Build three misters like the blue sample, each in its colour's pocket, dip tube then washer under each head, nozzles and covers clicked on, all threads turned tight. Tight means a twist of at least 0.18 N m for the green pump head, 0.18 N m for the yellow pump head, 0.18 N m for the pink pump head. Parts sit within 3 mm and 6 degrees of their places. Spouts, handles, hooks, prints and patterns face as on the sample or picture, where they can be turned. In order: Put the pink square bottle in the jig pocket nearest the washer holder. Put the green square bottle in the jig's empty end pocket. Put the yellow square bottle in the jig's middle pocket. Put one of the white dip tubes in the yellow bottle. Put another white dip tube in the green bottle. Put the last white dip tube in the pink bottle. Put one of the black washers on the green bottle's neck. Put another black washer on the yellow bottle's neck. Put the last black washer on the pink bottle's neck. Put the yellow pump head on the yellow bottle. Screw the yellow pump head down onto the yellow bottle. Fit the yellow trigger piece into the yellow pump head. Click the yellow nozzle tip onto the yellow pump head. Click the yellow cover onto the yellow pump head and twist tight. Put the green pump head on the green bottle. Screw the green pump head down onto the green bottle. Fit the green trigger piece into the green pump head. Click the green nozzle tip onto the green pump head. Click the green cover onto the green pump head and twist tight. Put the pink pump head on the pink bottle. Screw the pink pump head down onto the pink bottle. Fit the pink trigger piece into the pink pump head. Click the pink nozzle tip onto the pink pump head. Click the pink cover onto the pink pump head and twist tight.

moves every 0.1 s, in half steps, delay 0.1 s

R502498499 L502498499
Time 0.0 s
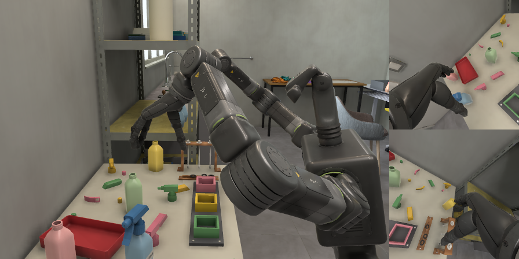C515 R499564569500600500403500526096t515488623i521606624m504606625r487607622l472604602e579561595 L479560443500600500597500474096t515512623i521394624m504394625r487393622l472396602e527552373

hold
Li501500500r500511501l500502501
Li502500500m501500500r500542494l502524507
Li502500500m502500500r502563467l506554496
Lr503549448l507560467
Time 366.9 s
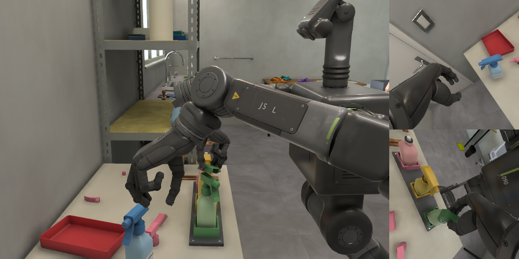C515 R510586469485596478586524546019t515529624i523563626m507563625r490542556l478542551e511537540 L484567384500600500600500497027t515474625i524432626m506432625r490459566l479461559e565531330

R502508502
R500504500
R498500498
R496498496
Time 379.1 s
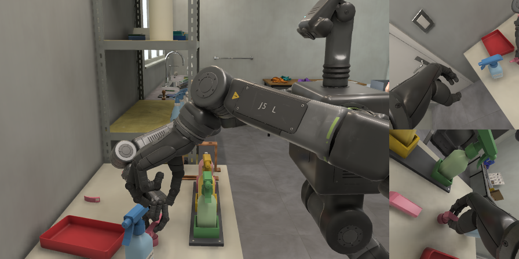C515 R471625456492597477595500468013t515532624i524559625m506560625r491540560l479539554e510562516 L484567384500600500600500497027t515474625i524432626m506432625r490459566l479461559e565531330

R511434538500530500500e495456598
R520426563500552500500r499501498l500501498
R525426581498572500500
R529434589498584500500e552454674
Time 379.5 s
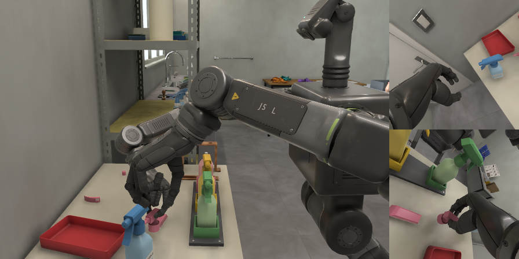C515 R472615462488597479587501451013t515532624i524560625m506560625r490540558l479540552e510555532 L484567384500600500600500497027t515474625i524432626m506432625r490459566l479461559e565531330

R529438593498594500500r500502499l500501499e570446664
R531442593498600500500e583438647
R531448585498600498500e586436619
R529452579498598498500e583428591
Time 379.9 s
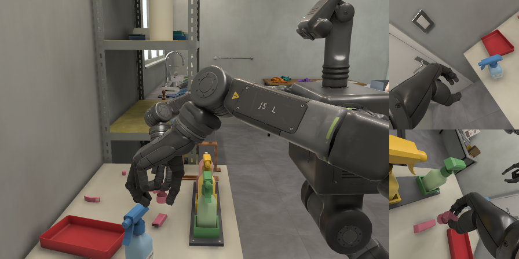C515 R478602483476597492534501406013t515532624i524560625m506560625r490542556l478542551e527541571 L484567384500600500600500497027t515474625i524432626m506432625r490459566l479461559e565531330

R525456573498592498500
R522458571498588498500
R523460573500588498500
R523456579500590498500e563484542
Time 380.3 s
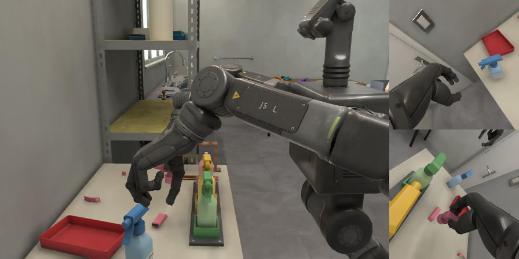C515 R482594498476597507472500404013t515532624i524560625m506560625r490542556l478542551e542529583 L484567384500600500600500497027t515474625i524432626m506432625r490459566l479461559e565531330

R521452585500592500500
R521446597500596500500
R524442603500592500500
R521450589500572500500
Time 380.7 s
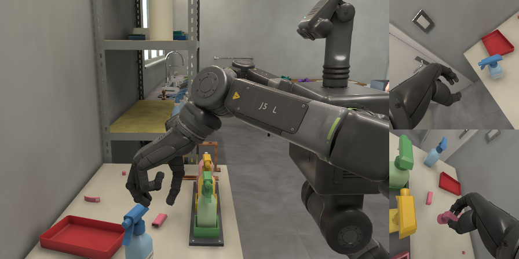C515 R487584516484597519421499439013t515532624i524560625m506560625r490542556l478542551e554529591 L484567384500600500600500497027t515474625i524432626m506432625r490459566l479461559e565531330

R516462565502548498500
R507480534502522498500
R502492514502508498500
hold
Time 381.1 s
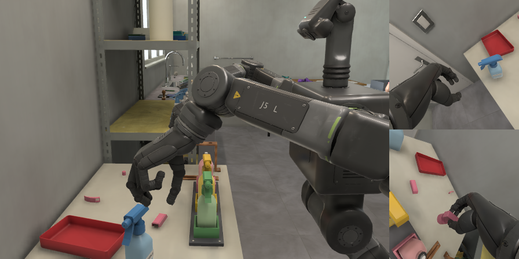C515 R490578527490597523407499464013t515532624i524560625m506560625r490542556l478542551e559529593 L484567384500600500600500497027t515474625i524432626m506432625r490459566l479461559e565531330

hold
hold
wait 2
R498500500t501517495r500501500
hold
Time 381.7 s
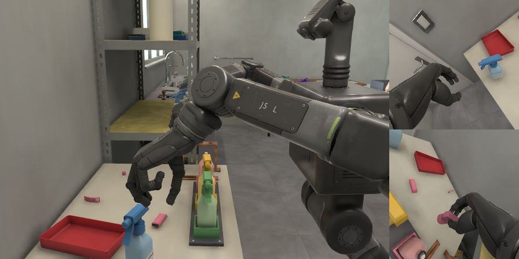C515 R490578527491597523407500464013t515532624i524560625m506561625r490543556l478542551e559529592 L484567384500600500600500497027t515474625i524432626m506432625r490459566l479461559e565531330

hold
hold
B499499500
B491494501
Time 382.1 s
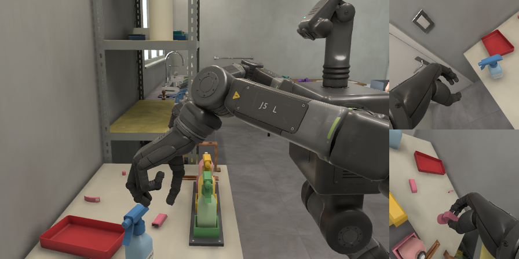C515 R490578527491597523407500464013t514532624i524559625m506561625r490543556l478542551e558529592 L484567384500600500600500497027t515474625i524432626m506432625r490459566l479461559e565531330

B478485501
B465476502
B459472502
B460473502
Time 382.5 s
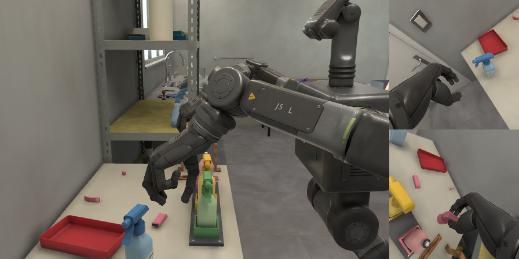C515 R502578535491597523407500463013t514532624i524559625m506561625r490543556l478542551e571529601 L497567392500600500600500498027t515474625i524432626m506432625r490459566l479461559e578531338

B467478502
B479486502
hold
hold
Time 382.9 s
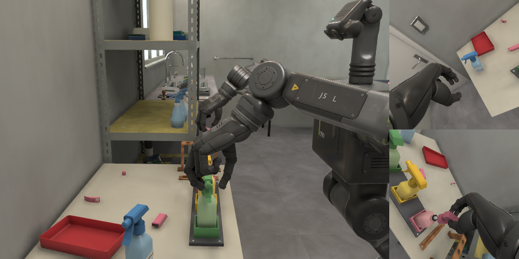C515 R513578541490597523407499463013t514532624i524559625m506561625r490543556l478542551e579529606 L508566399499600499600501498027t515474625i524432626m506432625r490459566l479461559e589531344

hold
hold
hold
hold
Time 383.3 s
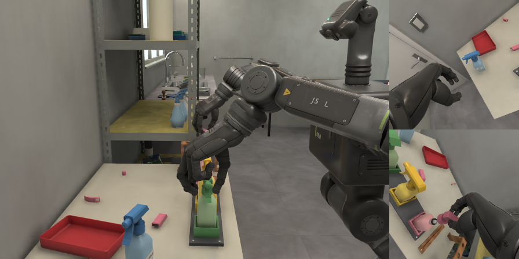C515 R511578540491597523407500463013t514532624i524559625m506561625r490543556l478542551e579529606 L506567397500600500600500498027t515474625i524432626m506432625r490459566l479461559e588531343

hold
hold
hold
R498500500
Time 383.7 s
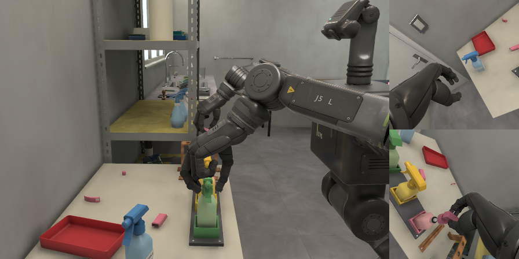C515 R511578540491597523407500463013t514532624i524559625m506561625r490543556l478542551e579529606 L507567397500600500600500498027t515474625i524432626m506432625r490459566l479461559e588531343

hold
R502504502
R502514502
R502524504t503517495m500492497
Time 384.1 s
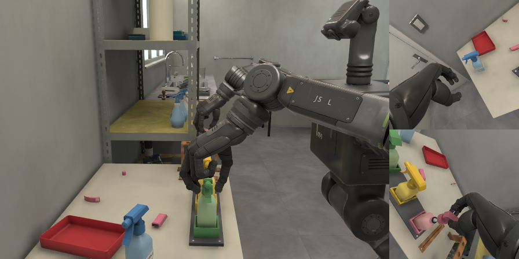C515 R511579540491597523407500463013t514532624i524559625m506561625r490543556l478542551e579529606 L507567397500600500600500498027t515474625i524432626m506432625r490459566l479461559e588531343

R502526504
R502520504
R500514502
R500506500
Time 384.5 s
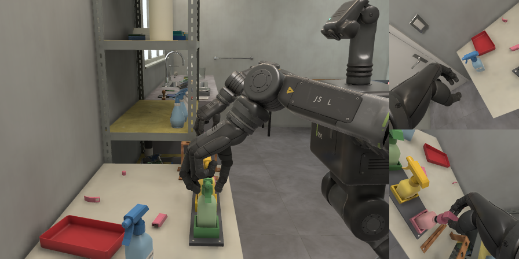C515 R512584541491597523407500463013t515532624i524559625m507560625r490543556l478542551e579531607 L507567397500600500600500498027t515474625i524432626m506432625r490459566l479461559e588531343

hold
hold
hold
R500502500500502500500
R500506502500502502500
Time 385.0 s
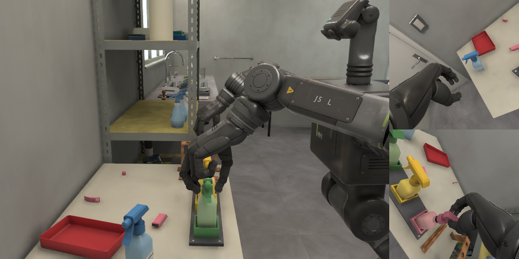C515 R511584541491597523407500463013t515532624i524559625m507560625r490543556l478542551e579531607 L507567397500600500600500498027t515474625i524432626m506432625r490459566l479461559e588531343

R500510502500502502500
R500512502500502502500
R500512500500502502500
R500510500
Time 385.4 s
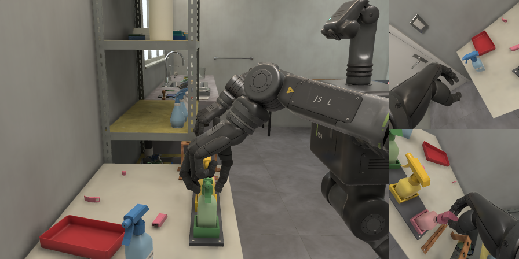C515 R511586541490597523406499465013t515532624i524559625m507560625r490543556l478542551e579532607 L507567397500600500600500498027t515474625i524432626m506432625r490459566l479461559e588531343

R502510500
R502512500
R500512502
R500512502
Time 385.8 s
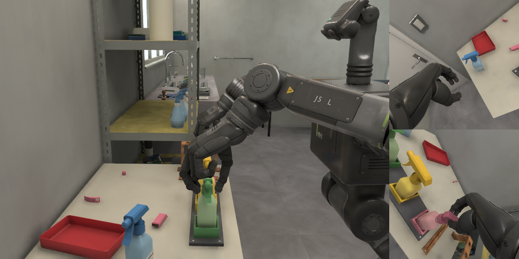C515 R511589541490597523406498465013t515532624i524559625m507560625r490543556l478542551e579533607 L507567397500600500600500498027t515474625i524432626m506432625r490459566l479461559e588531343

R500510502
R500508500
hold
hold
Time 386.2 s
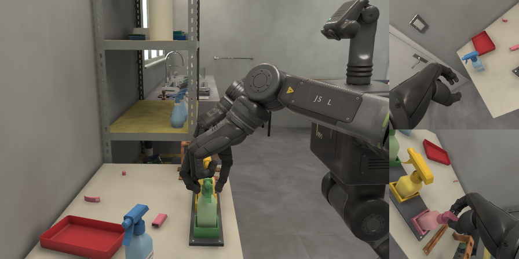C515 R511590541489597523406498465013t515532624i524559625m507560625r490543556l478542551e578534607 L507567397500600500600500498027t515474625i524432626m506432625r490459566l479461559e588531343

hold
R500502502500526500500
R498502502500554500500e449476469
R496502500500580500500
R494502500500598500500
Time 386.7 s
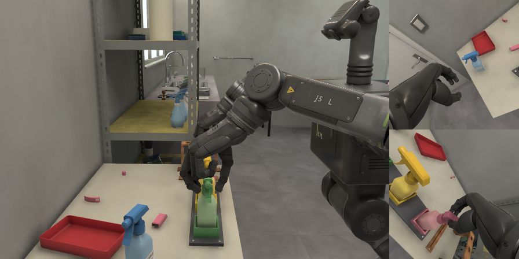C515 R511590541495597525401498487013t514532624i524559625m507560625r490543556l478542551e570530602 L507567398500600499600500498027t515474625i524432626m506432625r490459566l479461559e588531343

R494502500500606500500e404476422
R494502502502608500500
R496502504502594498500e432480428
R500502502502574498500e457468443
